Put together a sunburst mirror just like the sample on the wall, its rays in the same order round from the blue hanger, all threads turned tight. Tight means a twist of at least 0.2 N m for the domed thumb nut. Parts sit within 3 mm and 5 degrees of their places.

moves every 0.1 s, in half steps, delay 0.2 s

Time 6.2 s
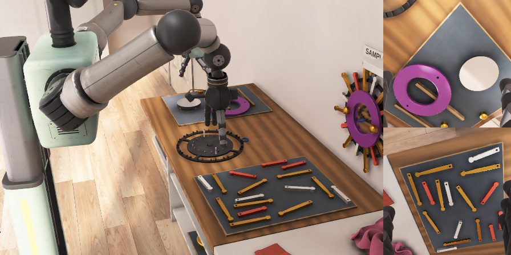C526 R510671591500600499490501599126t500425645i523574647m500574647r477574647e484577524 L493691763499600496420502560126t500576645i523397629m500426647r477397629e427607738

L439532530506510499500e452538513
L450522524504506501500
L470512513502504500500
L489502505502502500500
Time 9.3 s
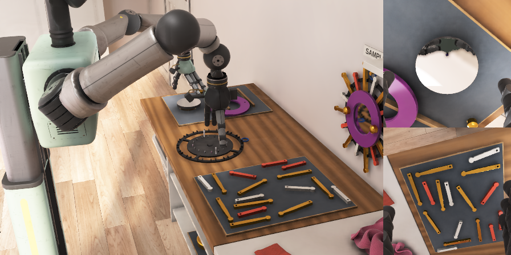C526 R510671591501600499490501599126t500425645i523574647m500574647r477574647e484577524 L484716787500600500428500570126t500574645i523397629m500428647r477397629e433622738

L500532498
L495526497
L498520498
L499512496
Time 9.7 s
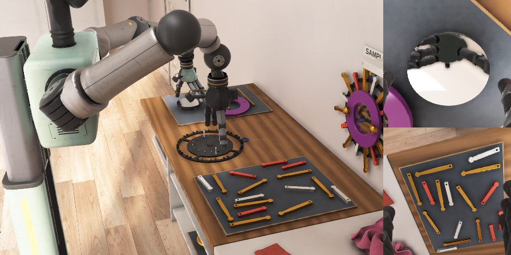C526 R510671591500600499490501599126t500425645i523574647m500574647r477574647e484577524 L486725789500600500428501570126t500574645i523397629m500428647r477397629e439628735

L499508496
hold
hold
hold
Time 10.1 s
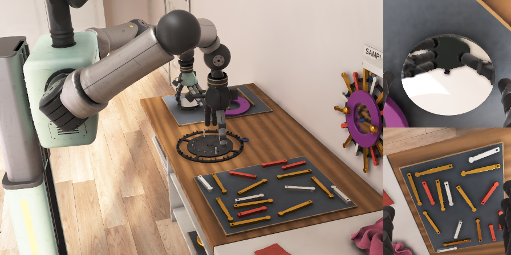C526 R510671591500600499490501599126t500425645i523574647m500574647r477574647e484577524 L486729789501600500428501570126t500574645i523397629m500428647r477397629e440630734

hold
L497496497t500497500m500502500
L497494497t500494500m500505500
Lt500491500m500509500
Lt500490500m500510500
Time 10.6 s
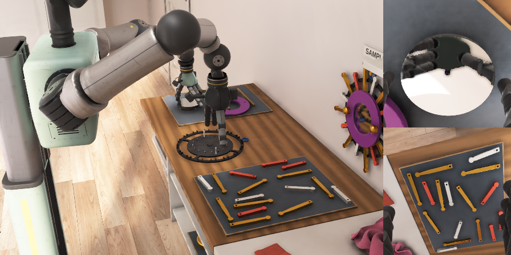C526 R510671591500600499490501599126t500425645i523574647m500574647r477574647e484577524 L486729789501600500428501570125t500572645i523397629m500429647r477397629e440630734

Lt500490500m500511500
Lt500494500m500510500
Lt500499502i500501501m500510502r500501501
Lt500491503i500504503m500521503r500504503
Lt500484504i500507506m500529502r500507506
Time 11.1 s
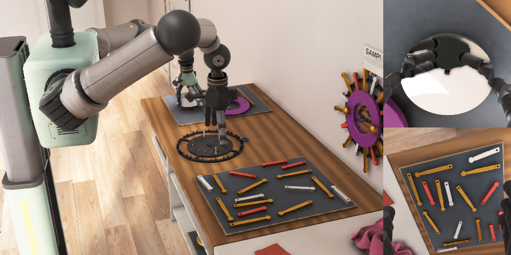C526 R510671591500600499490501599126t500425645i523574647m500574647r477574647e484577524 L486729789501600500428501570108t500564645i523397629m500438646r477397629e440630734

Lt500482503i500507505m500526501r500507505
Lt500478502i500506505m500529500r500506505
L498496498i500506505r500506505
L498488498i500507504r500507504
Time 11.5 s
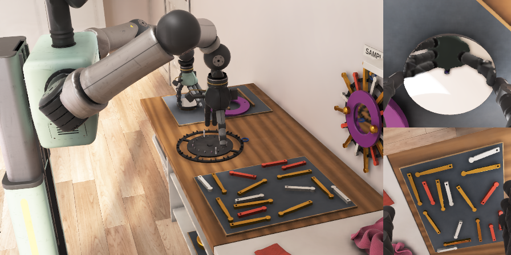C526 R510671591500600499490501599126t500425645i523574647m500574647r477574647e484577524 L486729789501600500428500570106t500565646i523402633m500442647r477402633e440630734

L499478494t500480502i500506504r500506504
L499464488500504498500i500505503r500505503
L500458475500510500500i500507504r500507504
L504466456500518500500i500505503r500505503
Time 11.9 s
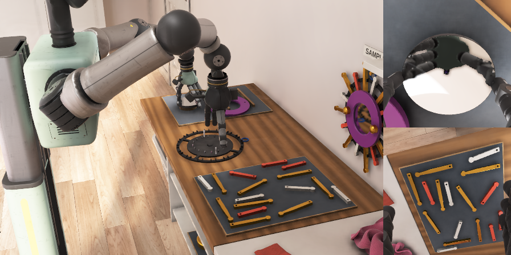C526 R510671591500600499490501599126t500425645i523574647m500574647r477574647e484577524 L486728789500600500428500570105t500564646i523410639m500441647r477410639e439629735

L511480434500528500500
L515492412500536500500i500503501r500503501
L520496393500542500500
L523496384500544500500e485486506
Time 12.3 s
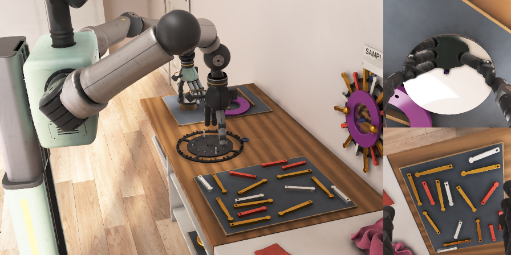C526 R510671591500600499490501599126t500425645i523574647m500574647r477574647e484577523 L488721781501600500438501579105t500564646i523416643m500441647r477416643e431623738

L522494380500546500500i500503501m500530500r500503501e500484498
L522496380498544500500
L522496380498544500500
L524498380500544500500
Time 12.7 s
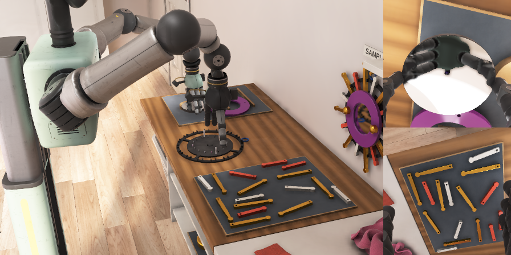C526 R510671591500600499490501599126t500425645i523574647m500574647r477574647e484577524 L493721757501600500467500594105t500564645i523420644m500441647r477420644e426620740

L522498382500544500500
L522496380498544500500
L522496380498544500500e552492478
L523498384500544500500e556488475
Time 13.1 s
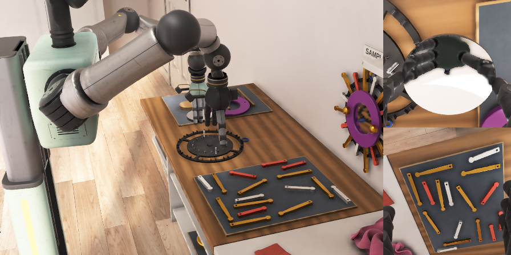C526 R510671591500600499490501599126t500425645i523574647m500574647r477574647e484577524 L498721732500600500500500600105t500564645i523421644m500441647r477421644e431619738

L520498389500544500500e560490468
L517502404500540500500e554494469
L513504423500534500500
L508504447498524500500
